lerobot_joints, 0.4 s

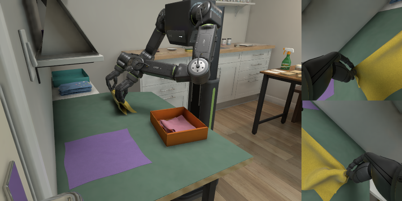R joints 18 21 -41 103 1 -74 44, 508 -98 73, 4 0 -100, 100 0 4, 0, tips 18 39 102, 21 49 106, 4 32 102, -11 39 102, -24 40 92. L joints 27 31 -54 104 8 -72 57, 508 115 74, 4 0 -100, -100 -1 -4, 0, tips 17 -41 101, 18 -52 105, 4 -31 102, -11 -39 102, -23 -40 92. Torso joints 800. Base. Camera 749 1016 435, -38 -85 -37, -91 41 -1
{"right_j1.pos": 18.4, "right_j2.pos": 20.7, "right_j3.pos": -40.8, "right_j4.pos": 102.8, "right_j5.pos": 1.0, "right_j6.pos": -73.7, "right_j7.pos": 44.4, "right_grip.pos": 0, "right_thumb_x.pos": 17.5, "right_thumb_y.pos": 38.9, "right_thumb_z.pos": 101.7, "right_index_x.pos": 20.6, "right_index_y.pos": 48.8, "right_index_z.pos": 106.2, "right_middle_x.pos": 4.1, "right_middle_y.pos": 32.5, "right_middle_z.pos": 102.1, "right_ring_x.pos": -10.8, "right_ring_y.pos": 38.5, "right_ring_z.pos": 102.5, "right_little_x.pos": -23.5, "right_little_y.pos": 39.9, "right_little_z.pos": 92.1, "left_j1.pos": 27.3, "left_j2.pos": 31.1, "left_j3.pos": -53.7, "left_j4.pos": 104.0, "left_j5.pos": 7.9, "left_j6.pos": -72.0, "left_j7.pos": 57.0, "left_grip.pos": 0, "left_thumb_x.pos": 16.8, "left_thumb_y.pos": -40.5, "left_thumb_z.pos": 101.1, "left_index_x.pos": 17.8, "left_index_y.pos": -51.9, "left_index_z.pos": 104.5, "left_middle_x.pos": 4.3, "left_middle_y.pos": -31.3, "left_middle_z.pos": 101.5, "left_ring_x.pos": -11.0, "left_ring_y.pos": -38.6, "left_ring_z.pos": 102.5, "left_little_x.pos": -23.3, "left_little_y.pos": -40.1, "left_little_z.pos": 91.8, "t1.pos": 800.2, "forward.pos": 0.0, "left.pos": 0.0, "turn_left.pos": 0.0}

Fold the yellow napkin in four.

{"right_j1.pos": 27.7, "right_j2.pos": 15.9, "right_j3.pos": -41.0, "right_j4.pos": 84.4, "right_j5.pos": 11.6, "right_j6.pos": -73.5, "right_j7.pos": 38.6, "right_grip.pos": 0, "right_thumb_x.pos": 16.8, "right_thumb_y.pos": 60.5, "right_thumb_z.pos": 88.7, "right_index_x.pos": 16.2, "right_index_y.pos": 29.8, "right_index_z.pos": 97.8, "right_middle_x.pos": 4.4, "right_middle_y.pos": 29.2, "right_middle_z.pos": 100.0, "right_ring_x.pos": -10.8, "right_ring_y.pos": 38.5, "right_ring_z.pos": 102.5, "right_little_x.pos": -23.4, "right_little_y.pos": 39.9, "right_little_z.pos": 92.1, "left_j1.pos": 34.4, "left_j2.pos": 24.7, "left_j3.pos": -53.3, "left_j4.pos": 85.7, "left_j5.pos": 20.4, "left_j6.pos": -70.1, "left_j7.pos": 48.1, "left_grip.pos": 0, "left_thumb_x.pos": 17.2, "left_thumb_y.pos": -59.9, "left_thumb_z.pos": 89.5, "left_index_x.pos": 16.7, "left_index_y.pos": -36.9, "left_index_z.pos": 98.8, "left_middle_x.pos": 4.9, "left_middle_y.pos": -30.1, "left_middle_z.pos": 99.9, "left_ring_x.pos": -11.0, "left_ring_y.pos": -38.6, "left_ring_z.pos": 102.5, "left_little_x.pos": -23.3, "left_little_y.pos": -40.0, "left_little_z.pos": 91.8, "t1.pos": 800.1, "forward.pos": 0.0, "left.pos": -0.1, "turn_left.pos": 0.0}
